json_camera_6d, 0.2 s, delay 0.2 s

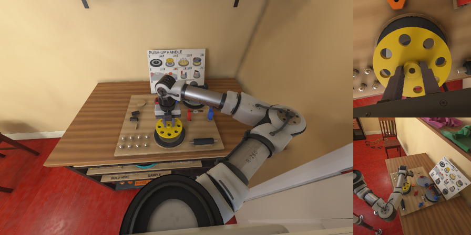R -38 35 598, 0 67 75, 100 -5 4, 29. Base. Head -4 49. Camera 575, 0 -66 -75
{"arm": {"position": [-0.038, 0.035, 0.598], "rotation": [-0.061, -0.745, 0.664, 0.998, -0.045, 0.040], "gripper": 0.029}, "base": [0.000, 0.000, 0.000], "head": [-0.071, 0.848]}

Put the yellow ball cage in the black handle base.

{"arm": {"position": [-0.039, 0.041, 0.605], "rotation": [-0.069, -0.745, 0.664, 0.998, -0.057, 0.040], "gripper": 0.001}, "base": [0.000, 0.000, 0.000], "head": [-0.070, 0.847]}
